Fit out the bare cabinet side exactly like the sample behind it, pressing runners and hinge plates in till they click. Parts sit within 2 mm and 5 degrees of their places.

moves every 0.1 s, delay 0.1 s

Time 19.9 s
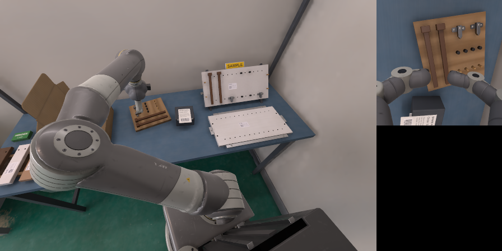C553 R437637393483597520477477594022t500476658i530625657m500522660r470625657e450557281 E477553

R511549512496492492500e489522528
R509547511496492493500e490523525
R507543508497493495500e491522521
R505531505498496497500
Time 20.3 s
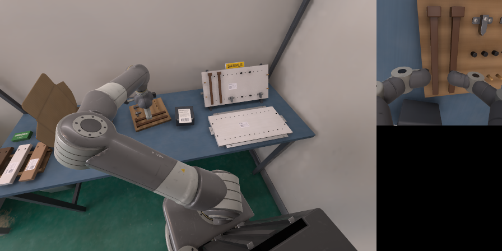C553 R441659398493599511463487592022t500476658i530625657m500522660r470625657e445567294 E477553

R503519502
R501508500
R500502500
hold
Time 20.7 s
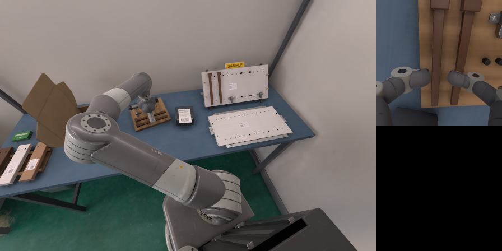C553 R443669400496599509459490591022t500476658i530625657m500522660r470625657e443572299 E477553

hold
R500506500
R499512499
R498517499
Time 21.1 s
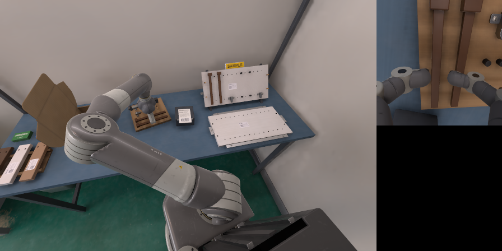C553 R442671400495599509459490591022t500476658i530625657m500522660r470625657e443572299 E477553

R499518500501500499500
R500516500
R500512500500500500500e496509501
R500506500
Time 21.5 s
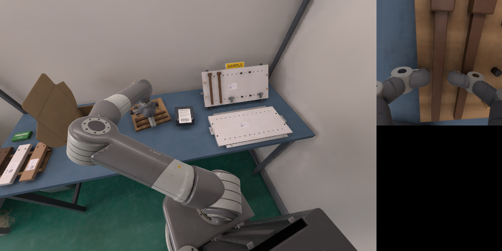C553 R442679399496599510459489591022t500476658i530625657m500522660r470625657e441576299 E477553

hold
hold
Rt500504500m500496500
Rt500505500m500495500
Rm500495500
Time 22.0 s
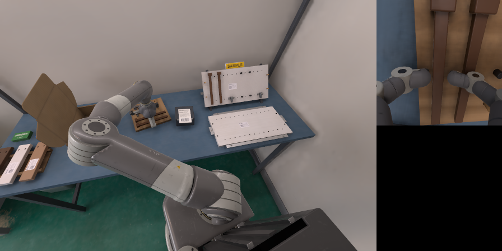C553 R442679399496599510459489591021t500477657i530625657m500521660r470625657e441578299 E477553

Rt500504500m500495500
Rm500495500
Rt500501499i500499501m500496498r500499501
Rt500507495i500496504m500486491r500496504
Rt500513492i500493506m500477485r500493506
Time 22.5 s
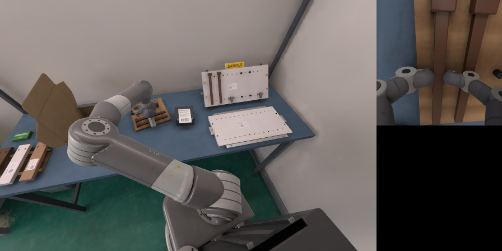C553 R442679399496599510459489591011t500481658i530625657m500516661r470625657e441578299 E477553

Rt500515490i500491507m500476484r500491507
Rt500517490i500490508m500475485r500490508
Ri500494505r500494505
Ri500497502r500497502
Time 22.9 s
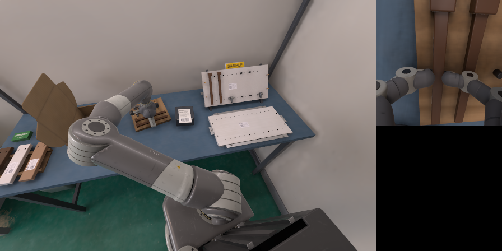C553 R442679399496599510459489591009t500482657i530612667m500514659r470612667e441578299 E477553

Ri500498501m500475484r500498501
R500499500i500498501r500498501
R500494500i500496502r500496502
R501485500t500517489i500495503r500495503
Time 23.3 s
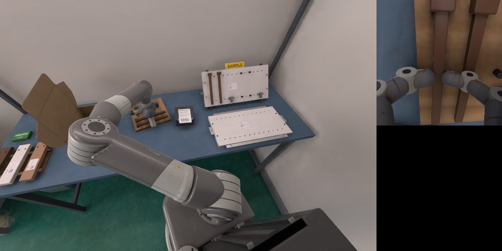C553 R442679399496599510459490591009t500482658i530608670m500514659r470608670e441578299 E477553

R507472500503502502500i500495503r500495503
R514461501507505503500i500495503r500495503e507478481
R522460500510508505500e507478475
R526465500511511507500e508479473
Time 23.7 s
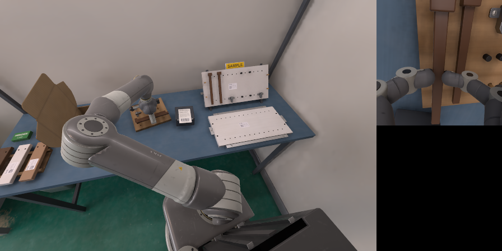C553 R445668400494599515463484591009t500482658i530603673m500514659r470603673e443571295 E477553

R529470501512511508500
R530474501512511508500
R531478501512511508500
R532480501511511508500e507488483
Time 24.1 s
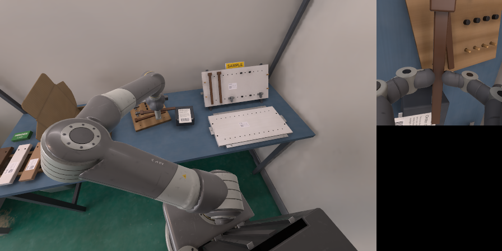C553 R457653400486593534481464591009t500482658i530601674m500514659r470601674e447561284 E477553

R535483501510512509500
R537486501509513509500
R540490502506515509500
R543494502504516509500
